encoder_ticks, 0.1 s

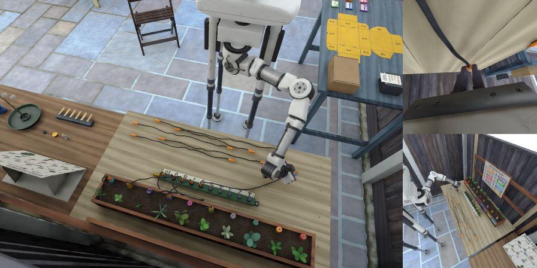R joints -66 103 126 90 -76 -93 32, 619 410 46, -40 61 -68, -82 -57 -3, 12. Torso joints 652. Base. Camera 1146 114 1151, -48 -16 -86, -29 96 -2
1293,3223,3480,3070,1178,987,2411,12,652,0,0,2048

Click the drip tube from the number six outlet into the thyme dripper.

1256,3267,3411,3125,1122,983,2375,0,651,0,0,2048
